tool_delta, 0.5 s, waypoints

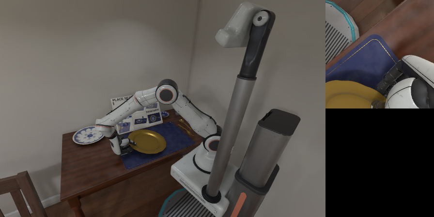R -172 713 802, 64 44 63, -32 90 -31, 0, tips 22 54 176, 30 74 178, 7 73 177, -17 71 173, -38 73 155. Base. Camera 770, 2 46 89, 100 -4 0

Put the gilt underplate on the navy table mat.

R500511517443500499512t500492500i501509500m500510500r501507499l500509500 B500500500
